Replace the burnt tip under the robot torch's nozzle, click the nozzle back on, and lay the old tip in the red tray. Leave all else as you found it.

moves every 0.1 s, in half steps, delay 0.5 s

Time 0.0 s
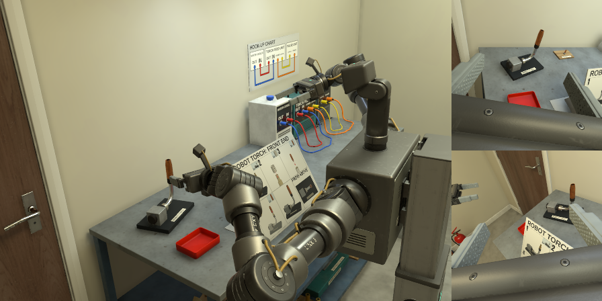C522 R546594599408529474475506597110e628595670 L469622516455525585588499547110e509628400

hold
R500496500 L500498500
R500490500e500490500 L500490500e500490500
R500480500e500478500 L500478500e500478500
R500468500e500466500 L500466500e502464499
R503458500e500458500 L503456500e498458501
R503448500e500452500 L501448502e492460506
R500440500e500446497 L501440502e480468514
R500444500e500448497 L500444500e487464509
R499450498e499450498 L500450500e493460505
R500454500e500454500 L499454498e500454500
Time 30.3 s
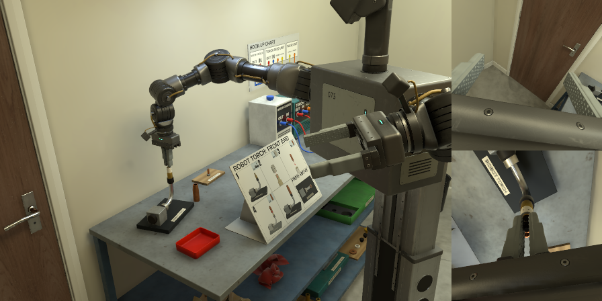C522 R436659620500600500409500541008e492567634 L529564400404525511511499599110e647569367

R499498498500508500500
R499500498500550500500
R500500500502598499500
R500500500500628500500
R500500500500636500500
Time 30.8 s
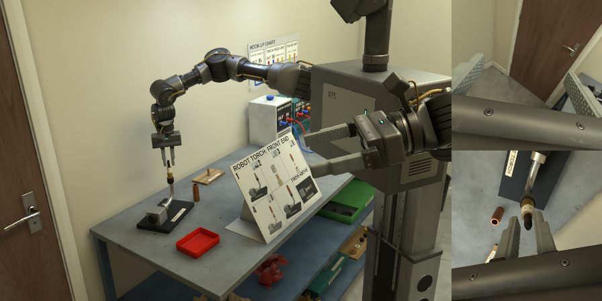C522 R437659621500600500402500481020e492566634 L529563400404525511511499599110e647568367

R500500500500636500500
R500500500500636500500
R500500500500638500500
R500500500500636500500e501506502
R502500499500638500500e501500502
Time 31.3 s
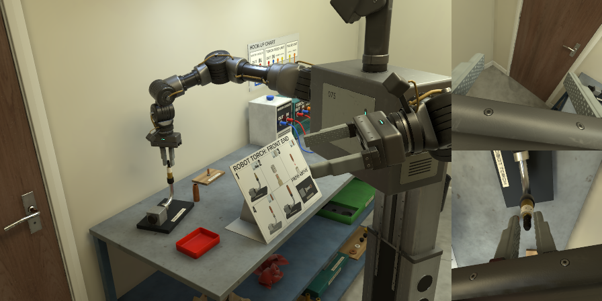C522 R437659621500600500414500552020e492569635 L529563400404525511511499599110e648568367

R500498500500636500500
R500500500500638500500e500498500
R500500500500636500500 Le499504498
R500500500500636500500e499492496
R500500500500636500500 Le496506498
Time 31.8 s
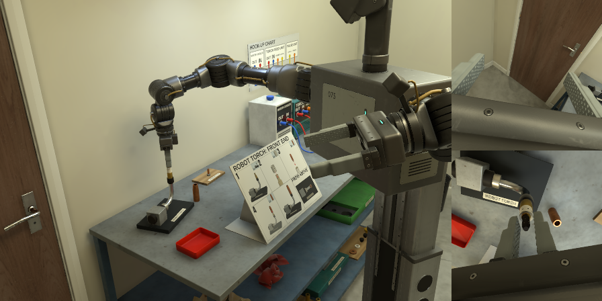C522 R436659621500600500509500600020e493572635 L529563400404525511511499599110e647569367

R500498500500636500500
R502498499500636500500e500502500
R503500500500636500500
R500500500500638500500e498494494
R500502500500636500500 Le497504500
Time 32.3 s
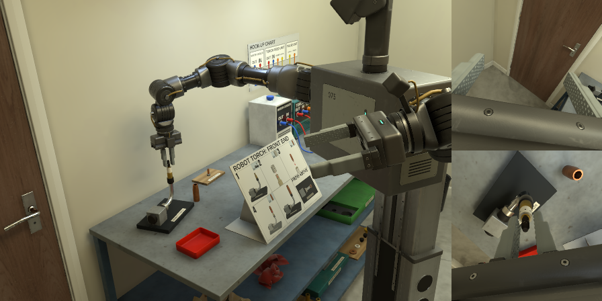C522 R436659621500600500594500535020e493571635 L529563400404525511511498599110e646570366

R499500498500638500500e499498498
R500498500500636500500e499500498
R501500502500636500500 Le500500500
R501500502500638500500e500498500
R500500500500628500480
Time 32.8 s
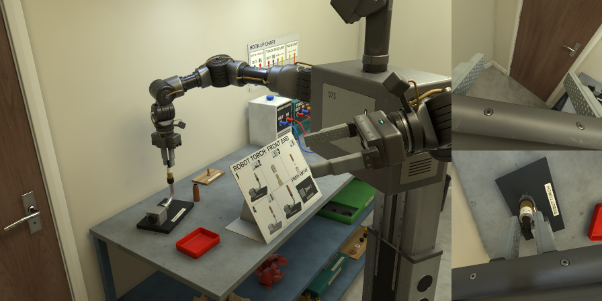C522 R437659621500600500573500431020e493572635 L529563400404525511511499599110e647570367

R499498498500586500500
R502500499500540500500
R501502502
R501502502500492500500
R501502502500450500500
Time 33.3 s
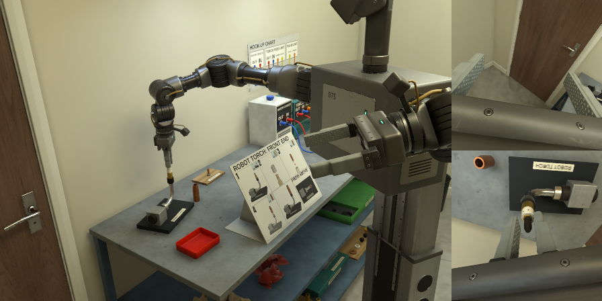C522 R436659621500600500471500404016e492572635 L529563400404525511511499599110e647568367

R501500502500404500500e499486496
R501500502500372500500 Le496504498
R501500502500364500500
R501500502500364500500
R501500502500362500500
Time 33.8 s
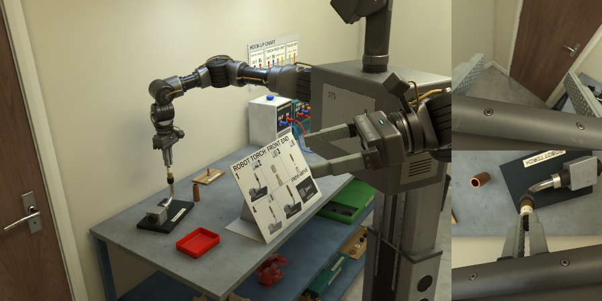C522 R436659621500600500464500407008e493572635 L529563400404525511511499599110e648568367

R501500502502364499500
R501500502502364499500
R503500500500364500500e499498498
R503500500500362500500
R503500500500364500500
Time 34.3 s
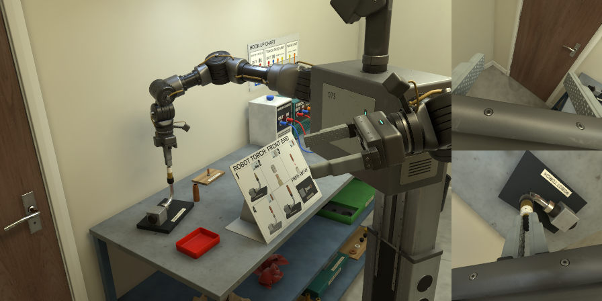C522 R436659621500600500565500424008e492568635 L529563400404525511511499599110e647569367

R503500500500362500500e499502498
R503500500500362500500
R503500500500364500500e502504503
R503500500500362500500 Le501496502
R503500500500364500500e501504502
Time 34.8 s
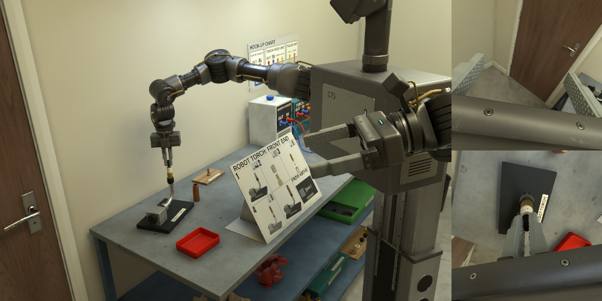C522 R436659621500600500597500525008e492567634 L529563400404525511511499599110e647569367

R503500500500362500500 Le504494502
R503500500500362500500e501504502
R503500500500364500500 Le504492502
R503500500500364500500e500510503
R503500500500364500500 Le504494502
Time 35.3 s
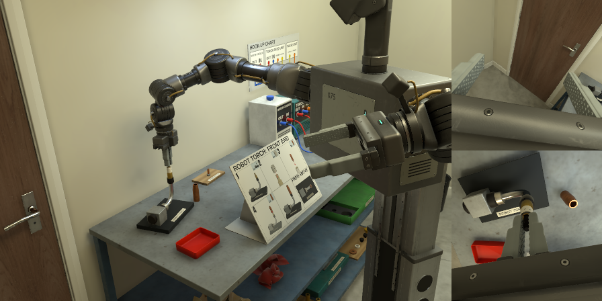C522 R436659621500600500520500598008e492567634 L529563400404525511511499599110e647569367

R504500502500364500500e502506503
R504500502500364500500 Le496506498
R501500502502372499515e498498497
R501500502500414500512
R501500502500460500500
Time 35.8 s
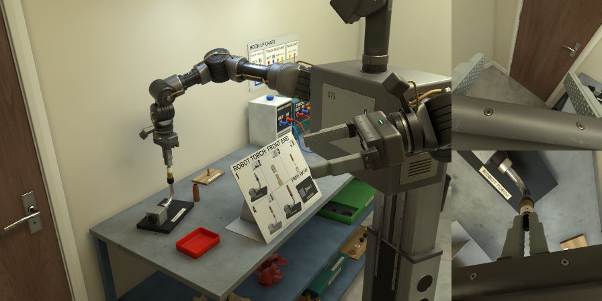C522 R436659620500600500420500560008e492567634 L529563400404525511511499599110e648568367

R501500502
hold
hold
R500500500500550500500
R500498500500600500500
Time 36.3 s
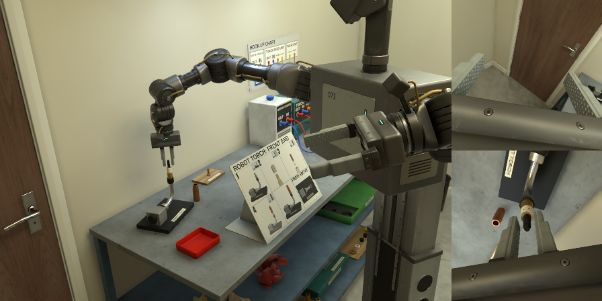C522 R437659621500600500402500481020e492567634 L529563400404525511511499599110e647569367

R501500502500634500500
R500500500500638500500
R500500500500638500500e500508500
R500500500500636500500 Le500500500
R500498497500636500500
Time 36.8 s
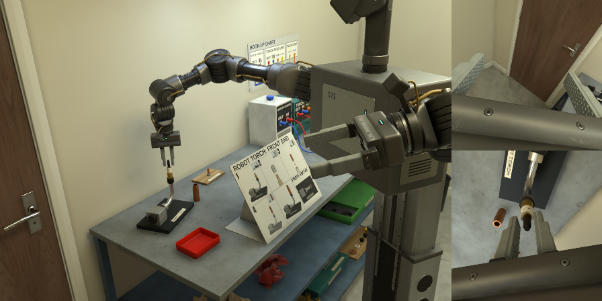C522 R437659621500600500400500509020e492568634 L529564400404525511511499599110e647569367

R502498499500636500500
R501500502500638500500e501506502
R500502503500636500500
R500500500500638500500e500498500
R500500497500638500500
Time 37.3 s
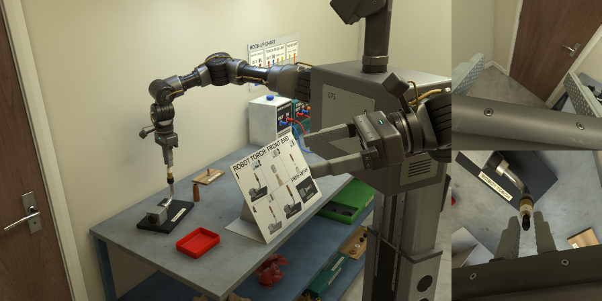C522 R436659621500600500464500593020e492571635 L529563400404525511511499599110e647569367

R500498497500638500500e499494496
R501500502500636500500 Le496506498
R498498501500638500500
R500500500500638500500e500500500
R501502502502636499500
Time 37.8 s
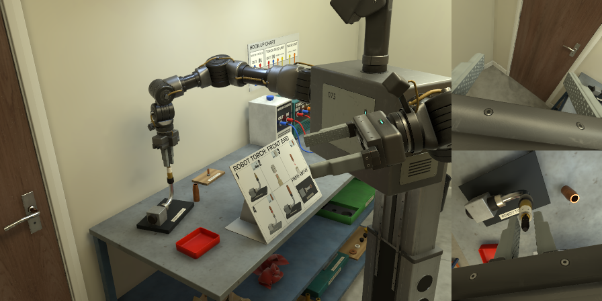C522 R436658621500600500569500572020e493572635 L529563400404525511511499599110e648568367

R500500500500636500500e498494494
R500500500500636500500 Le497504500
R500498500500636500500e501498502
R502498499500638500500e500498500
R502500499500636500500
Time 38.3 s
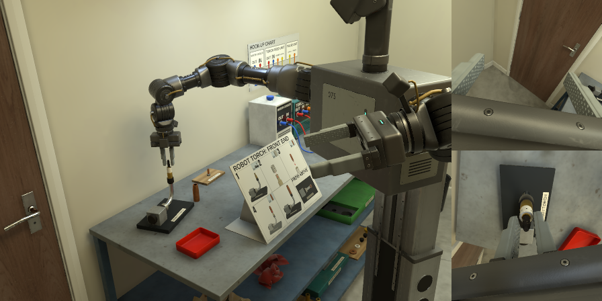C522 R437659621500600500595500469020e493572635 L529563400404525511511499599110e647568367

R500502500500636500500e500498500
R501502502500628500480
R500500500500588500500
hold
R500498500500508500500
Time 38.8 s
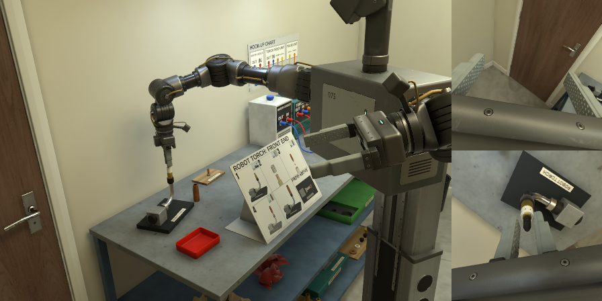C522 R437658621500600500514500401020e493571635 L529563400404525511511499599110e648568367

hold
hold
R501498502500492500500
R501498502500450500500
R501498502500404500500e500484497
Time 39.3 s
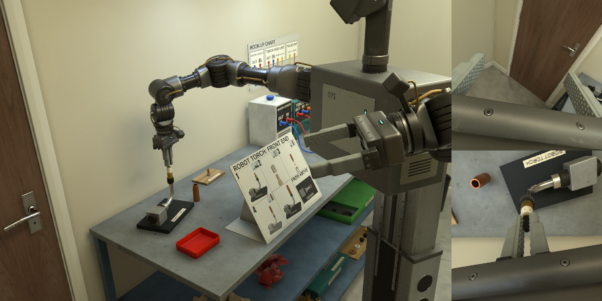C522 R437659620500600500455500411008e493572635 L529563400404525511511499599110e647568367

R501498502500372500500 Le496504498
R500498500500364500500
R500498500500362500500
R500498500500362500500
R500498500500362500500
R500498500500362500500
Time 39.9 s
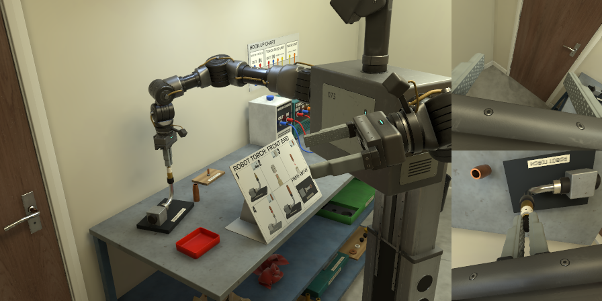C522 R437659621500600500492500400008e492570635 L529564400404525511511499599110e647570367

R502498499500362500500
R502498499500364500500e501500502
R502498499500364500500
R502498499499364498500e501506502
R503498500500362500500 Le500500500
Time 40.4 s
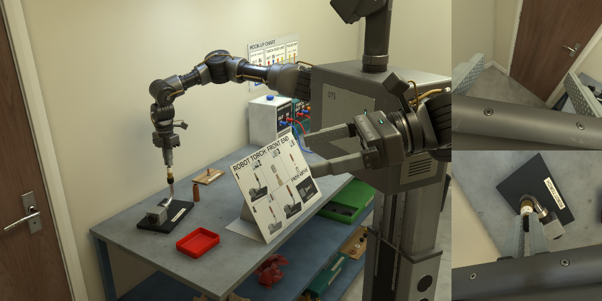C522 R436659621500600500587500450008e492567634 L529563400404525511511499599110e647569367

R504498499500364500500e502504503
R504498499500362500500 Le504492502
R504498499500364500500e498508501
R504498499500364500500 Le505492503
R504498499500362500500
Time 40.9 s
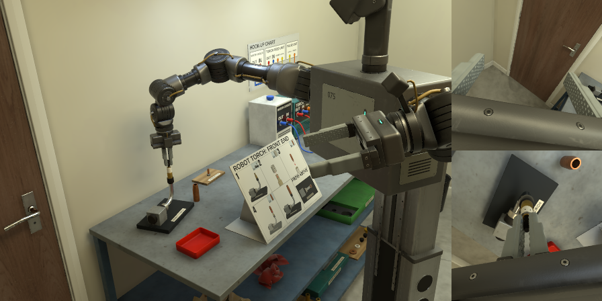C522 R436659621500600500583500556008e492567634 L529563400404525511511499599110e647570366

R504498502500362500500
R504498502502362499500e501500502
R504498502502364499500
R504498502500364500500e498508501
R504498502500362500500 Le500500500
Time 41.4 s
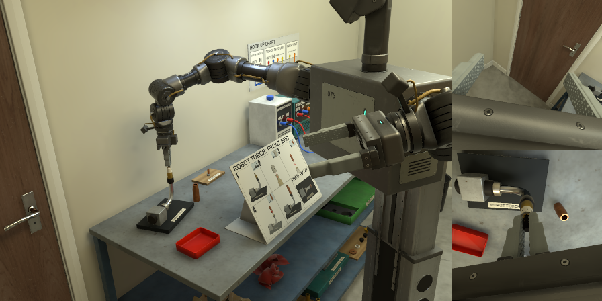C522 R436659621500600500486500599008e492567634 L529563400404525511511499599110e647569367

R502498503500372500514
R502498503502412499512
hold
hold
R500500500500508500500
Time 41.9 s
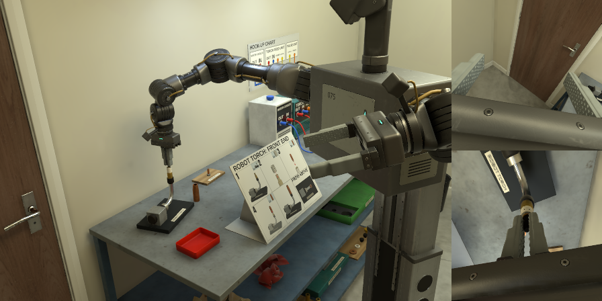C522 R436659620500600500405500531008e492567634 L529563400404525511511499599110e648568367

R500500500500550500500
R500500500500596500500
R500500500500628500500
R500500500500636500500
R500500500500638500500
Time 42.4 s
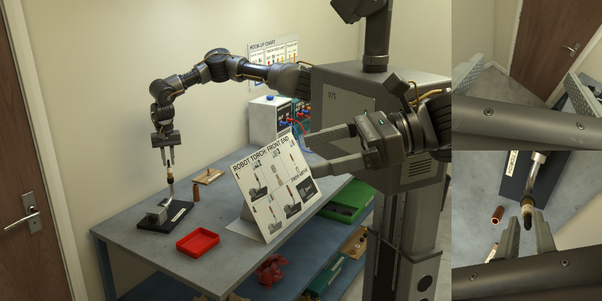C522 R437658621500600500402500481020e492566634 L529563400404525511511499599110e647569367

R500500500500638500500
R500500500501638502500e501506502
R500500500501638502500
R500500500500638500500e501500502
R502500499500636500500
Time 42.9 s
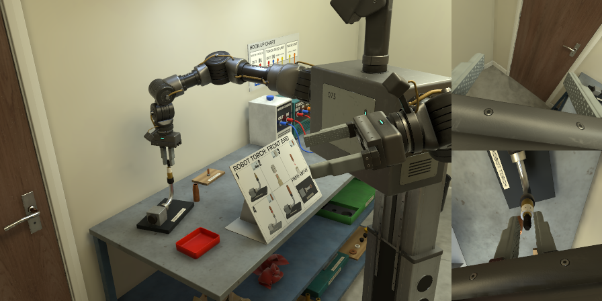C522 R437658621500600500420500560020e492570635 L529563400404525511511499599110e647569367

R500500500500636500500e500496500
R500500500500636500500 Le500500500
R500498500500636500500e500494500
R503500500500636500500 Le497504500
R500498500500638500500e500498500
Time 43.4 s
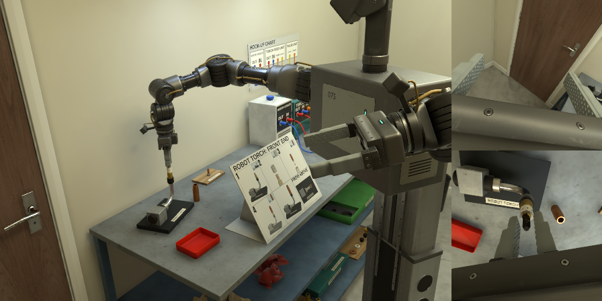C522 R437658621500600500521500598020e493572635 L529563400404525511511499599110e647569367

R501502502500638500500e499496498 Le496506498
R500500500500638500500
R500500500500636500500e500498500
R500498500500638500500
R500498500500638500500e498496494
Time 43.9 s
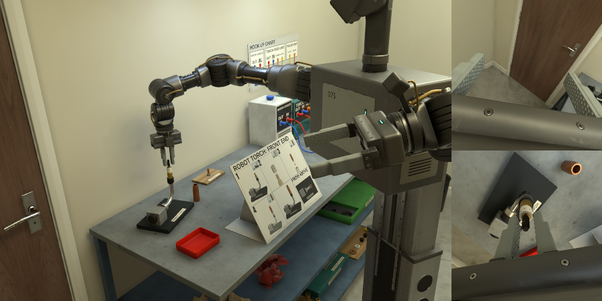C522 R437658621500600500597500525020e493572636 L529563400404525511511499599110e647569367

R502502499500638500500 Le497504500
R500500500500636500500e500498500
R499498498500638500500e499496498
R501500502500628500480
R500500500500586500500
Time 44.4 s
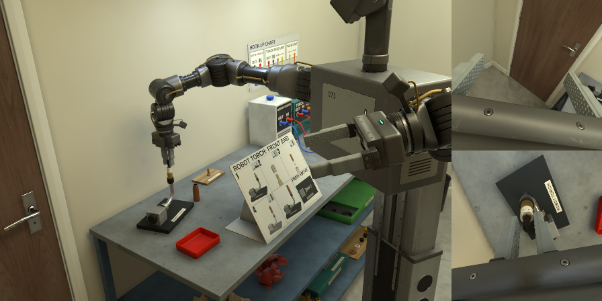C522 R436658621500600500565500424020e493572635 L529563400404525511511499599110e647569367

hold
R500500503500508500500
hold
hold
R501500502500450500500
